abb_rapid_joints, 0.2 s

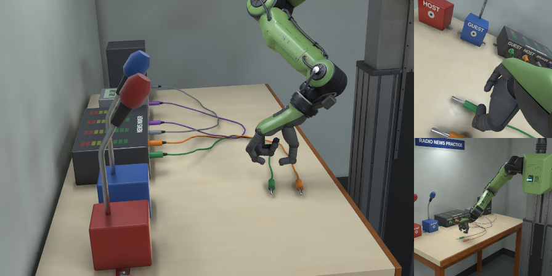R joints -37 47 113 -88 132, 225 -479 847, 14 -9 -99, -23 -97 6, 16, tips 17 25 106, 17 69 108, 6 43 74, -10 40 66. Torso joints 810. Base. Camera 1276 -757 1361, -92 12 -38, 14 99 -3
MoveAbsJ [-36.7,46.7,112.9,-87.5,131.5], vmax, fine, tool0;
g_MoveTo 15.8;
Set_thumb [17.1,25.4,106.4];
Set_index [17.1,68.9,107.8];
Set_middle [6.2,43.4,74.4];
Set_ring [-9.9,40.3,66.2];
Set_torso [810.2];
Set_base [0.0,0.0,0.0];

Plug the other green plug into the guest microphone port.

MoveAbsJ [-33.0,42.9,106.8,-84.5,127.0], vmax, fine, tool0;
g_MoveTo 15.9;
Set_thumb [16.9,24.8,107.0];
Set_index [17.0,69.2,107.4];
Set_middle [6.2,44.0,74.3];
Set_ring [-9.9,40.3,65.5];
